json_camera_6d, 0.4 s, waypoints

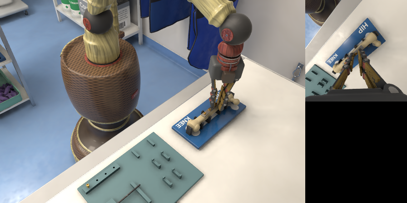R 217 3 909, 0 70 72, 100 -1 2, 14. Base. Camera 730, 0 -70 -72
{"arm": {"position": [0.217, 0.003, 0.909], "rotation": [-0.024, -0.717, 0.696, 1.000, -0.014, 0.020], "gripper": 0.014}, "base": [0.000, 0.000, 0.000]}

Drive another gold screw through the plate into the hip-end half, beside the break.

{"arm": {"position": [0.222, 0.000, 0.911], "rotation": [-0.843, -0.387, 0.374, 0.538, -0.601, 0.591], "gripper": 0.014}, "base": [0.000, 0.000, 0.000]}
